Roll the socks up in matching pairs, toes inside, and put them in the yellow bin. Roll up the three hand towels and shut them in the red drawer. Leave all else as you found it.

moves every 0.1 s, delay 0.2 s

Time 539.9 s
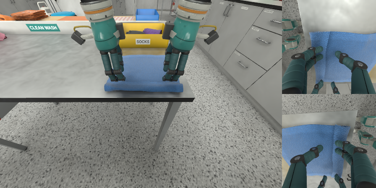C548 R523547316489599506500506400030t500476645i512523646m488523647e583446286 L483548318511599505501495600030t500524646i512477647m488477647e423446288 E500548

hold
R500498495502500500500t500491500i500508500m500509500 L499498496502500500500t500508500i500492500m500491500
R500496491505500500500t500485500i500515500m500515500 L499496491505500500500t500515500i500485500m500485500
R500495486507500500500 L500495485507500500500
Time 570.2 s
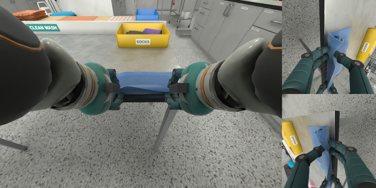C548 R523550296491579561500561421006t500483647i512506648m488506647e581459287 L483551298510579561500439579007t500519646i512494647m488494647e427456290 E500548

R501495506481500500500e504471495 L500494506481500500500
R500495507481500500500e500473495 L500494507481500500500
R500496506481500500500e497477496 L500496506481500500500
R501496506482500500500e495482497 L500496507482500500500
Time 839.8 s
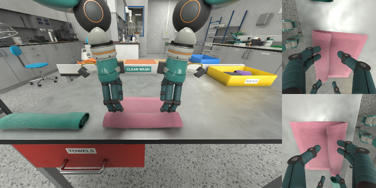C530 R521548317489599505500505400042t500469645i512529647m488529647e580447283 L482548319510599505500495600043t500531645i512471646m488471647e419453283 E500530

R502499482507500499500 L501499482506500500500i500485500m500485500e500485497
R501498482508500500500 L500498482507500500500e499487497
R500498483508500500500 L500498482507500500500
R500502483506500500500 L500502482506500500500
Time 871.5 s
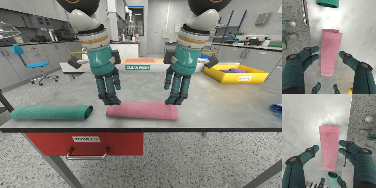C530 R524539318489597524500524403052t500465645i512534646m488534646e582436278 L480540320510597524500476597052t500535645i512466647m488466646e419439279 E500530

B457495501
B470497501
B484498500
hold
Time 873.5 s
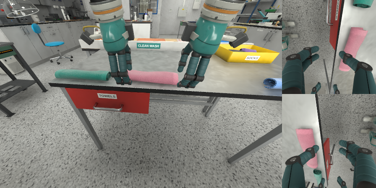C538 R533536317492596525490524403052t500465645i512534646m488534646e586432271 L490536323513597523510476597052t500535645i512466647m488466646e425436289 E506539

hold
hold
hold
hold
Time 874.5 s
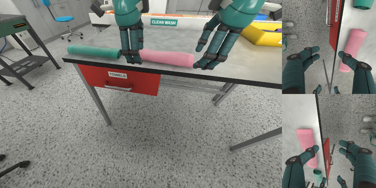C548 R543532314494596526479524405052t500465645i512534646m488534646e590429263 L498535325515596524521473594046t500532645i512469647m488469646e431433299 E512548

L478522499509499500500t500497500i500502500m500502500
L479523499509500499500t500494499i500505499m500504499
L479523500509500500500t500498500i500502500m500501500
L480524500509499500500t500500501i500501500
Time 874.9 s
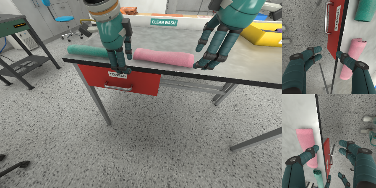C548 R543532314494596526479524405052t500465645i512534646m488534646e590429263 L488544324515592536519462590036t500527645i512474647m488474646e426438300 E512548

L481524501509499500500t500502500
L482525502509499500500
L482526503510499499500
L481527504510499499500
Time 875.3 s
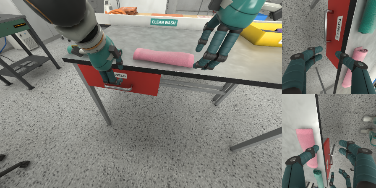C548 R543532314494596526479524405052t500465645i512534646m488534646e591429263 L481553325515587546518451585033t500525646i512476646m488475646e419450301 E512548

L481528504510499499500
L484528503511499499500
L487528503510499499500
L492526508507499500500
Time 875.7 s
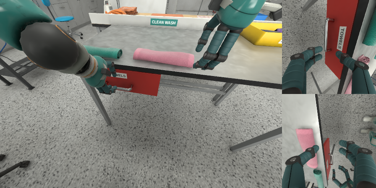C548 R543532314494596526479524405052t500465645i512534646m488534646e591429263 L472566327515578560516438577034t500526645i512475646m488475646e414464300 E512548

L496524512505500500500
L500518514
L502512513
L502505508
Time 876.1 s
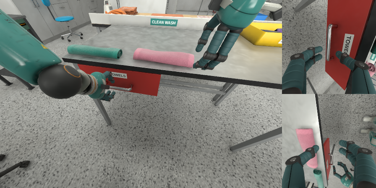C548 R543532314494596526479524405052t500465645i512534646m488534646e590429263 L468577330515571569515429569034t500526645i512475646m488475646e413477298 E512548

hold
L500500500
hold
L500501501
L501503503
L502505505
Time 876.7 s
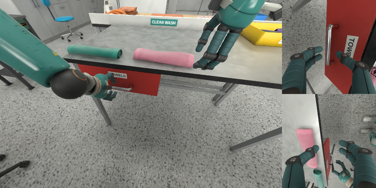C548 R543532314495596526479524405052t500465645i512534646m488534646e590429263 L468581334515571569515429569034t500526645i512475646m488475646e414479298 E512548

L502507506
L501507506
L501507506
L501506506
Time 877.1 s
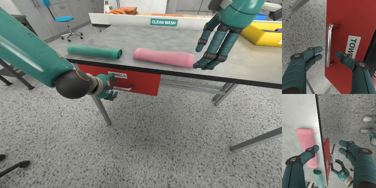C548 R543532314495596526479524405052t500465645i512534646m488534646e590429263 L469583336515571569515429569034t500526645i512475646m488475646e416481298 E512548

hold
L500501501
hold
hold
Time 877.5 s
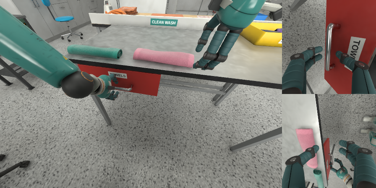C548 R543532314495596526479524405052t500465645i512534646m488534646e590429263 L469585338515570569515429569034t500526645i512475646m488475646e417483298 E512548

L501502502t500497500i500504500m500504500
L501503504t500496500i500505500
L501503504m500504500
L500503504t500496500i500505500m500504500
L500503504t500496500i500505500m500504500
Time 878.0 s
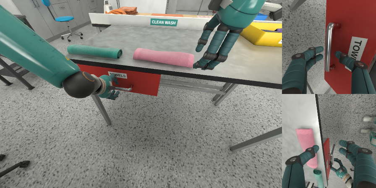C548 R543532314494596526479524405052t500465645i512534646m488534646e590429263 L469586339516571569516429569028t500524645i512479647m488478646e417483298 E512548

L501503504t500496500i500505500m500504500e506500501
L501503503t500496500i500505500m500504500e506500501
L501502503t500496500i500505500m500504500e503501501
L500502503t500496500i500500499m500504500e501502500
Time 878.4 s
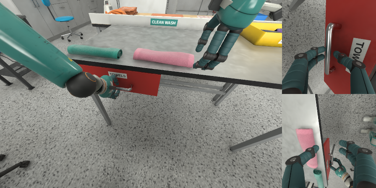C548 R543532314495596526479524405052t500465645i512534646m488534646e590429263 L470587341516571569516429569020t500519645i512483647m488482646e419484298 E512548

Lt500496500m500504500
L501500502t500496500m500505500
Lt500496500m500500499
Lt500499500i500501500m500502499
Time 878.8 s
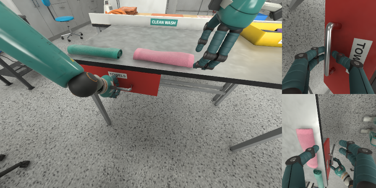C548 R543532314495596526479524405052t500465645i512534646m488534646e590429263 L470588341515571569516429569013t500515645i512484646m488484647e420484298 E512548

L500500500t500496498i500505499m500505498
Lt500491495i500509497m500510496
Lt500488494i500511496m500512495
hold
Lt500489495i500510497m500512496
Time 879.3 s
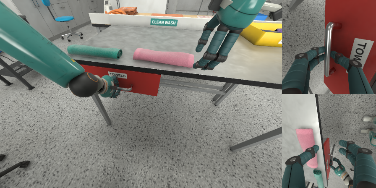C548 R543533314494596526479524405052t500465645i512534646m488534646e590429263 L470588342515571569516429569009t500511644i512485646m488486646e420485298 E512548

L500499498
L499499495
L499499493t500489495
L498499492
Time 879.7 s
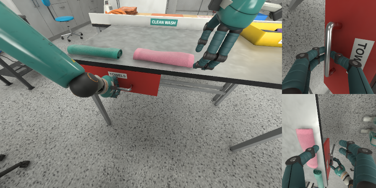C548 R543532314495596526479524405052t500465645i512534646m488534646e590429263 L470589342515570569516429569005t500510644i512487646m488488646e420485298 E512548

L498499490
L498499489
L498499488
L498499489
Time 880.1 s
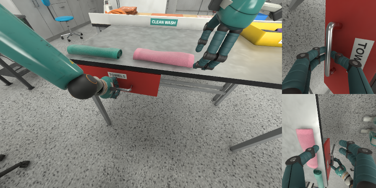C548 R543533314494597526479524405052t500465645i512534646m488534646e590429263 L470589340515570570516429568006t500511644i512488646m488488646e419485297 E512548

L498499490
L498498492t500487494i500510496m500512495
L498499493
hold
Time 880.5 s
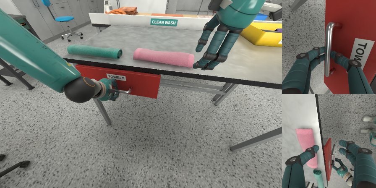C548 R543533314494597526479524405052t500465645i512534646m488534646e590429263 L469589337515570569516429569005t500510644i512488646m488488646e418485297 E512548

hold
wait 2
L499499494
L498499490
L497499486
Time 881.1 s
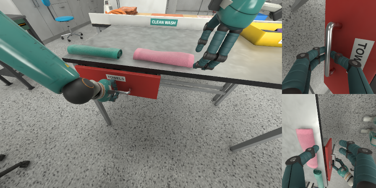C548 R543533314494596526479524405052t500465645i512534646m488534646e590429263 L469589336516570569516429569005t500510644i512488646m488488646e418485297 E512548

L496499483
L496498481
L496498481
L496499481
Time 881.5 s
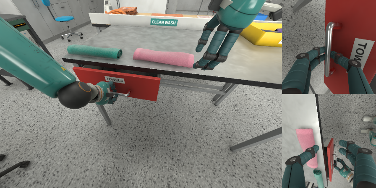C548 R543533314494597526479524405052t500465645i512534646m488534646e590429263 L468589332516570569516429569005t500510644i512488646m488488646e416486296 E512548

L496499481
L496499481
L496499481
L496499480
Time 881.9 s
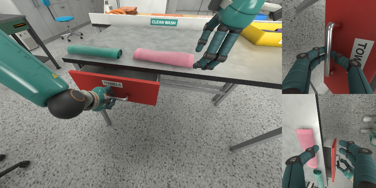C548 R543533314494596526479524405052t500465645i512534646m488534646e590429263 L466589324516570569515429569005t500510644i512488646m488488646e414487295 E512548

L495499480
L495498480
L496498481
L496499481
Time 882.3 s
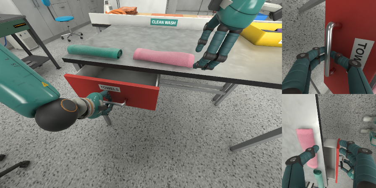C548 R543533314494597526479524405052t500465645i512534646m488534646e590429263 L465589317516570569515429569005t500510644i512488646m488488646e412489294 E512548

L496499481
L495498480
L496498481
L496499481
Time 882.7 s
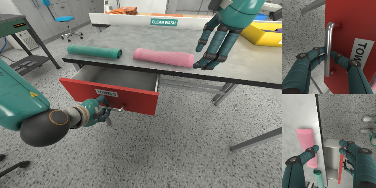C548 R543533314494597526479524405052t500465645i512534646m488534646e590429263 L463589310516570569515429569005t500510644i512488646m488488646e410491292 E512548

L496499481
L496498484
L497498488
L498499492
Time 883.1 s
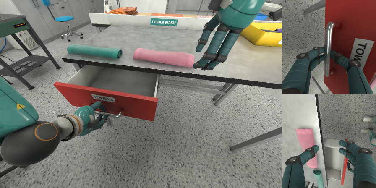C548 R543533314494597526479524405052t500465645i512534646m488534646e590429263 L462589303516570569515429569005t500510644i512488646m488488646e409494290 E512548

hold
L499498497
hold
hold
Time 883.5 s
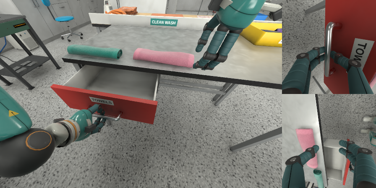C548 R543533314494597526479524405052t500465645i512534646m488534646e590429263 L461589300516570569515429569005t500510644i512488646m488488646e408495290 E512548

L499498497
L499498495
L498499493
L498498491
L498498491
L498498491
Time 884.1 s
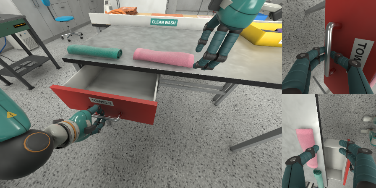C548 R543533314494597526479524405052t500465645i512534646m488534646e590429263 L461589300516570569515429569005t500510644i512488646m488488646e408495289 E512548

L498498491
L498498491
L498498492
L498498492
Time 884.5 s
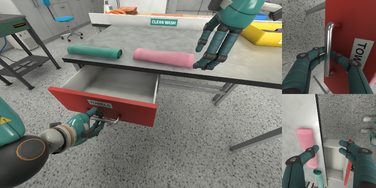C548 R543533314494597526479524405052t500465645i512534646m488534646e590429263 L460589297516570569515429569005t500510644i512487646m488488647e407496289 E512548

L498498492
L498498491
L498498491
L498498491
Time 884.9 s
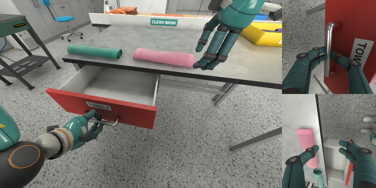C548 R543533314494597526479524405052t500465645i512534646m488534646e590429263 L460589295516570569515429569005t500510644i512487646m488488647e407497288 E512548

L498498492
L498498492
L498498492
L498498491
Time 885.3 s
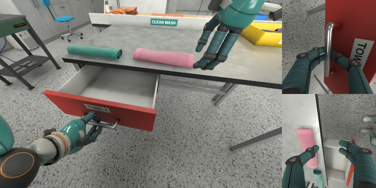C548 R543533314494597526479524405052t500465645i512534646m488534646e590429263 L459589292516570569515429569005t500510644i512487646m488488647e406498287 E512548

L498498491
L498498491
L498498492
L498498492e502502500
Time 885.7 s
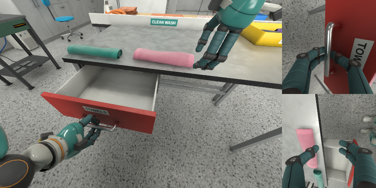C548 R543533314494597526479524405052t500465645i512534646m488534646e590429263 L459589290516570569515429569005t500510644i512487646m488488647e406499286 E512548

L498498491
L498498491
L498498492
L498498492
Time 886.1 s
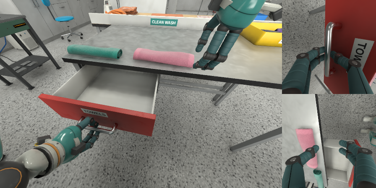C548 R543533314494597526479524405052t500465645i512534646m488534646e590429263 L458588287516570569515429569005t500510644i512487646m488488647e406500286 E512548

L498498491e495504495
L498498491e494505494
L498498492e494504494
L498498492e495504495
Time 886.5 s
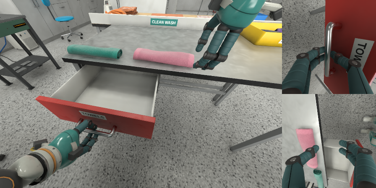C548 R543532314494597526479524405052t500465645i512534646m488534646e590429263 L458588285516570569515429569005t500510644i512488646m488488647e406502285 E512548

L498498492e495504495
L498498491e495504494
L498498491
L498498492
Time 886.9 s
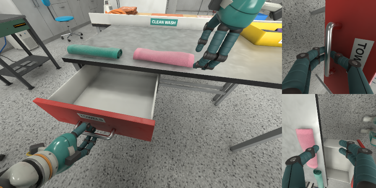C548 R543532314494597526479524405052t500465645i512534646m488534646e591429263 L457588282516570569515429569005t500510644i512488646m488488647e404503283 E512548

L498498492
L498498491
L498498491
L498498491
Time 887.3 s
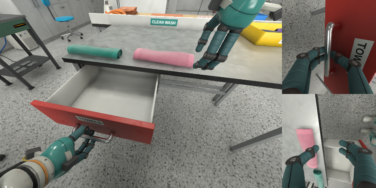C548 R543533314494597526479524405052t500465645i512534646m488534646e590429263 L457589280516570569515429569005t500510644i512487646m488488647e403505281 E512548

L498498492
L498498492
L498498491
L497498491e495504494
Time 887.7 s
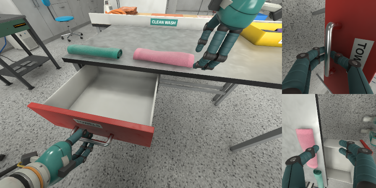C548 R543533314494597526479524405052t500465645i512534646m488534646e590429263 L456588277516570569515429569005t500510644i512487646m488488647e402506280 E512548

L497498491e494505493
L498498492e495504493
L498498492e495504493
L498498492e495503493
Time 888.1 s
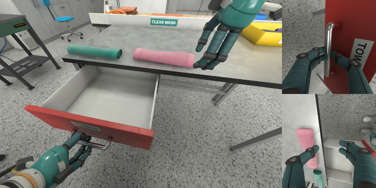C548 R543532314494597526479524405052t500465645i512534646m488534646e591429263 L455588275516570569515429569005t500510644i512487646m488488647e401507279 E512548

L498498491e496504494
L497498491
L497498491
L498498492
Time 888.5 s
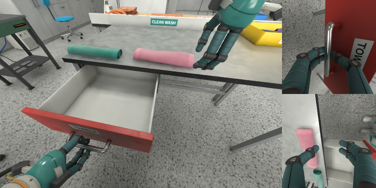C548 R543532314494596526479524405052t500465645i512534646m488534646e590429263 L455588272516570569515429569005t500510644i512487646m488488647e399509276 E512548

L498498492
L498498491
L497498491e495504493
L497498491e494504491
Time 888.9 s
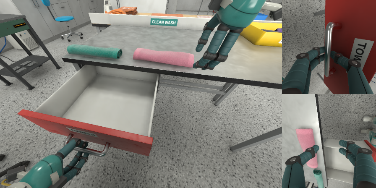C548 R543532314494597526479524405052t500465645i512534646m488534646e591429263 L454588270516570569515429569005t500510644i512487646m488488647e399510275 E512548

L498498492e494504491
L498498492e493503491
L498498494e495502493
hold
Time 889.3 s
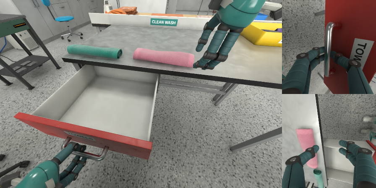C548 R543532314494596526479524405052t500465645i512534646m488534646e591429263 L454588268516570569515429569005t500510644i512487646m488488647e397512272 E512548

hold
L498498495500499501500t500489495i500510496m500511495
L498498493t500495498i500504498m500505498
L498498493499499500500t500501500i500499500m500499500
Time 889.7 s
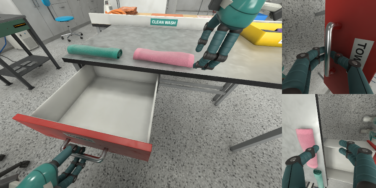C548 R543532314494597526479524405052t500465645i512534646m488534646e590429263 L454589266516570569515429569005t500509644i512487646m488488647e396512271 E512548

L498497495t500502500i500498500m500498500
L498497495t500503500i500498500m500498500
L499497495t500503499i500497499m500497499
L499498496t500510500i500491499m500492499
